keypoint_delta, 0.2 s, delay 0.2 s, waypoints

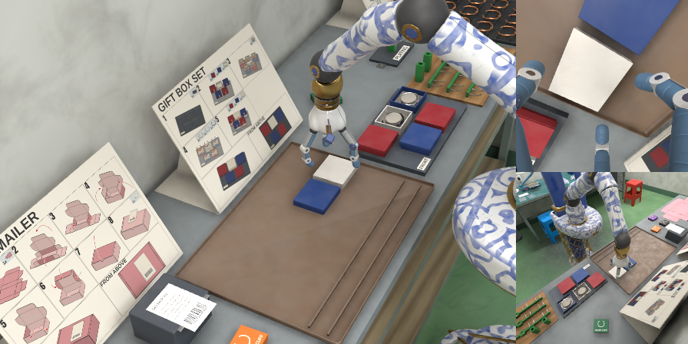R 103 1116 1422, 1 100 1, -86 0 51, 99, tips 0 -75 146, 42 25 147, -42 25 146. Base. Camera 1172, -4 63 77, 100 6 0

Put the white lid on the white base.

R498507497503501500494499502t500500500i500500500m500500500 B500500500
